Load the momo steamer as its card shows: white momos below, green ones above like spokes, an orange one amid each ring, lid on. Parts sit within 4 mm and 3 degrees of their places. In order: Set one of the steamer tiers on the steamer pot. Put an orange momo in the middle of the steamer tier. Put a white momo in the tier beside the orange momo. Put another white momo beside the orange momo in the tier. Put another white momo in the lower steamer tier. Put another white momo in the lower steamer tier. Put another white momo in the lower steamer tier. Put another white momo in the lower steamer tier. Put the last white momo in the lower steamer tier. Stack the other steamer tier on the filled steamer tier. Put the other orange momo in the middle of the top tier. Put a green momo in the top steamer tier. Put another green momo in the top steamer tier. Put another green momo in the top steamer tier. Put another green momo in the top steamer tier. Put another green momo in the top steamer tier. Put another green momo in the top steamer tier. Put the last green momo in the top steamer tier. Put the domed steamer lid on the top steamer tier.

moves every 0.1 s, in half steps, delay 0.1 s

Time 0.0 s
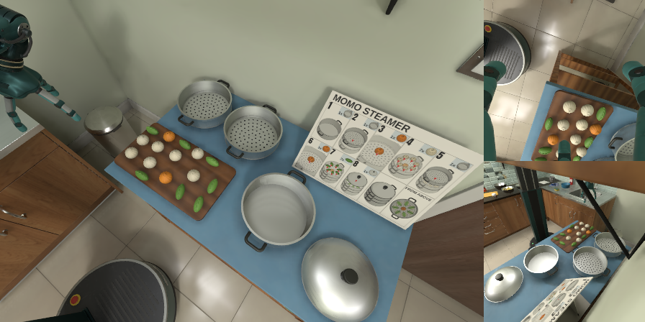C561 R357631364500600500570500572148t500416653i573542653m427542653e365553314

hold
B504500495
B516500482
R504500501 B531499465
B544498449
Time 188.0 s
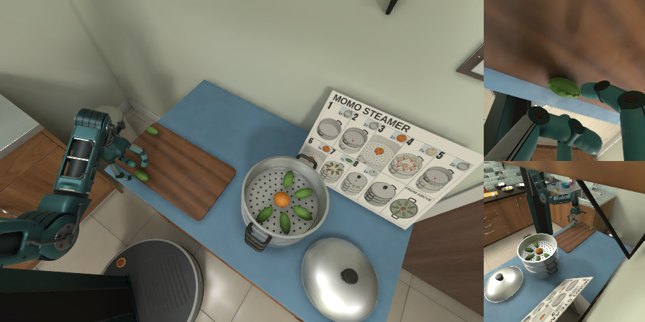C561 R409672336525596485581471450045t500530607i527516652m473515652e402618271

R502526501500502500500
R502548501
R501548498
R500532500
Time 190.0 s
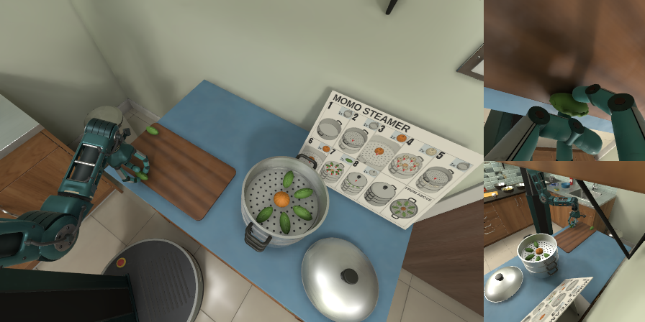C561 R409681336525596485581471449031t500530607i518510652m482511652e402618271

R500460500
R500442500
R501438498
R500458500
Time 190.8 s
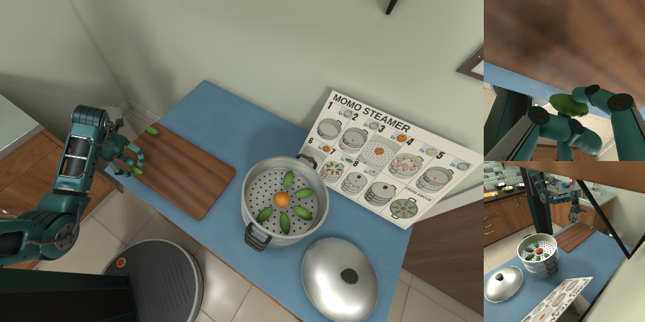C561 R409668336525596485581471449031t500530607i517510652m482511652e402617271

R518486494510488498500
R534476487518474494500
R552464481525462489500
R567456476530454480500
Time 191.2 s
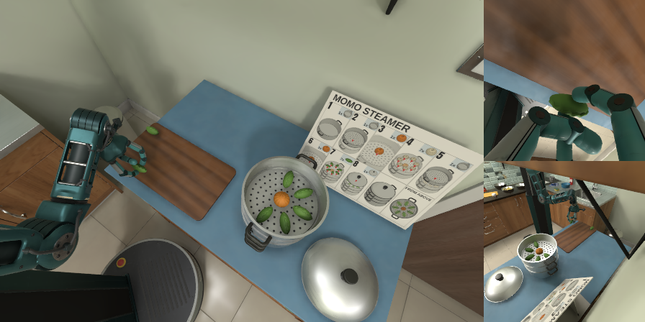C561 R414665335529596497586473458031t500530607i517510652m482511652e402618267

R576452475532448472500
R579452475531446463500
R579452475526448457500
R580454476517452452500
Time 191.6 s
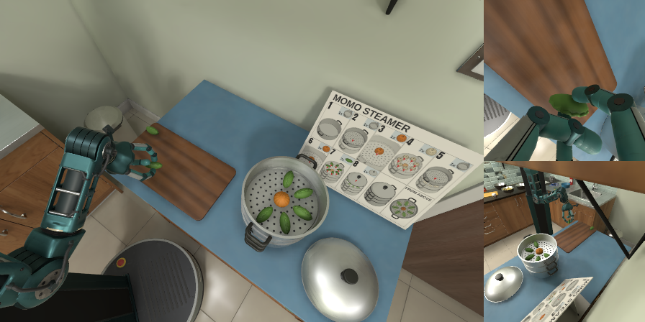C561 R431654331543585532590461484031t500530607i517510652m482511652e401620253

R585454477510452448500
R588454480504454446500
R589454478498456443500
R590452479489458441500
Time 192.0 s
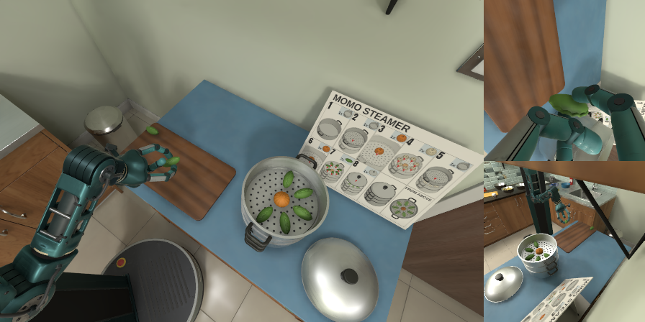C561 R449644326555564554572431509031t500530607i517510652m482511652e397620245

R593452479479458444500
R598456480471458450500
R600464480463458454500
R602474481458458460500
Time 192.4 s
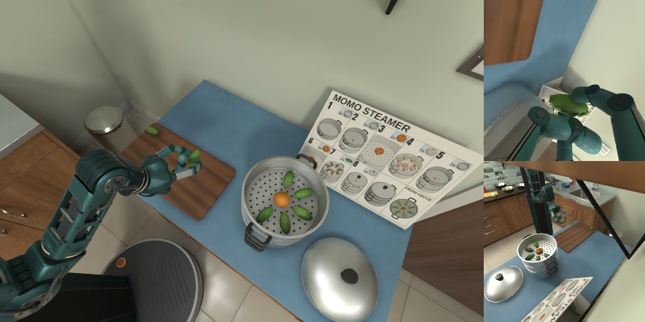C561 R468634322558551564534414538030t500530607i517510652m482511652e399620249

R602482481453458466500
R602490481449458473500
R601492483449456480500
R601492486448454488500
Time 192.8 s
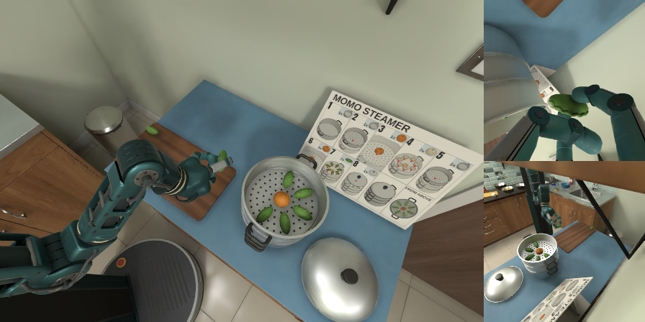C561 R489631318550560563498428570031t500530607i517510652m482511652e413619259

R600490487447452498500
R594490488448452509500
R587490490452454520500
R572492492457460529500
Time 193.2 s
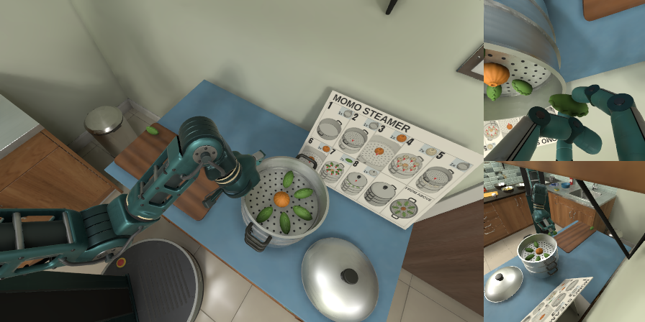C561 R509630314528581551471457585030t500530607i517510652m482511652e435610270

R559494495462468536500
R547496497470474535500
R538496498477478530500
R524504497485486521500
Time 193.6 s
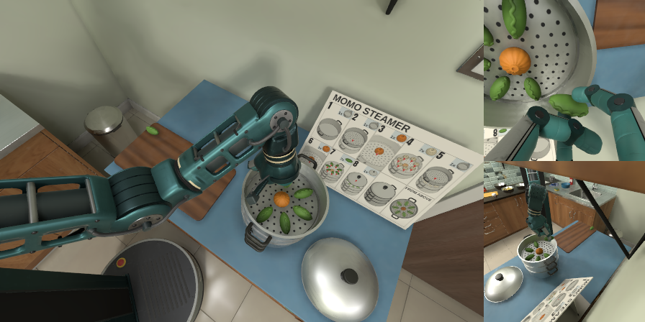C561 R520630313496595532460469586031t500530607i517510652m482511652e457590279

R511516499493494512500
R501536498496498505500
R500552500
R497562500
